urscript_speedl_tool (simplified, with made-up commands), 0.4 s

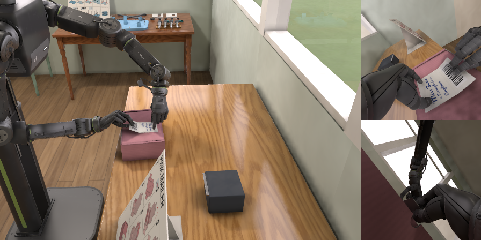R -202 687 1072, 90 41 -13, 42 -90 13, 0, tips 12 33 104, 20 42 105, 6 41 104, -8 36 47, -18 35 43. L -115 692 1082, -20 98 -4, -18 0 98, 23, tips 13 -14 104, 13 -64 105, 5 -37 62, -8 -33 56, -18 -33 50. Base. Camera 1567, 0 53 85, 100 1 0

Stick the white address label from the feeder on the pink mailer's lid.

right: speedl(in_tool([-0.001, 0.000, -0.001, 0.00, 0.00, 0.00]), a=5)
right: rq_move(255)
right: set_thumb([0.000, 0.000, 0.000])
right: set_index([0.000, 0.000, 0.000])
right: set_middle([0.000, 0.000, 0.000])
right: set_ring([0.000, 0.000, 0.000])
right: set_little([0.000, 0.000, 0.000])
left: speedl(in_tool([-0.003, 0.001, 0.016, 0.00, 0.00, 0.00]), a=5)
left: rq_move(180)
left: set_thumb([0.000, 0.000, 0.000])
left: set_index([0.000, 0.000, 0.000])
left: set_middle([0.000, 0.000, 0.000])
left: set_ring([0.000, 0.000, 0.000])
left: set_little([0.000, 0.000, 0.000])
set_base([0.000, 0.000, 0.000])
